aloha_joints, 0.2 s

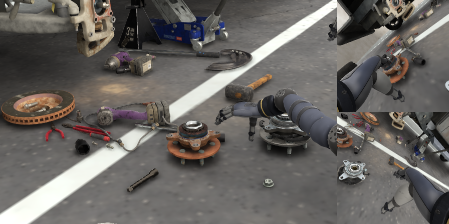R joints 99 54 -93 105 -114 70 -125, 592 -240 364, 0 0 -100, 100 0 0, 96, tips 15 -12 123, 21 106 124, 4 106 125, -13 107 122, -28 104 102. L joints 42 8 -41 60 -19 -52 64, 748 151 124, 37 10 -92, -88 -26 -39, 96, tips 15 12 123, 21 -106 124, 4 -106 125, -13 -107 122, -28 -104 102. Torso joints 11. Camera -197 1280 853, 68 -60 -41, -68 -73 -5
[0.737, 0.146, -0.716, 1.039, -0.330, -0.915, 1.110, 1.00, 0.015, 0.012, 0.123, 0.021, -0.106, 0.124, 0.004, -0.106, 0.125, -0.013, -0.107, 0.122, -0.028, -0.104, 0.102, 1.721, 0.951, -1.617, 1.834, -1.985, 1.223, -2.178, 1.00, 0.015, -0.012, 0.123, 0.021, 0.106, 0.124, 0.004, 0.106, 0.125, -0.013, 0.107, 0.122, -0.028, 0.104, 0.102, 0.011]

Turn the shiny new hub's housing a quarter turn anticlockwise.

[0.759, 0.120, -0.744, 1.056, -0.325, -0.840, 1.062, 1.00, 0.015, 0.012, 0.123, 0.021, -0.107, 0.124, 0.004, -0.106, 0.125, -0.013, -0.107, 0.122, -0.028, -0.104, 0.102, 1.721, 0.951, -1.617, 1.834, -1.985, 1.223, -2.178, 1.00, 0.015, -0.012, 0.123, 0.021, 0.106, 0.124, 0.004, 0.106, 0.125, -0.013, 0.107, 0.122, -0.028, 0.104, 0.102, 0.011]
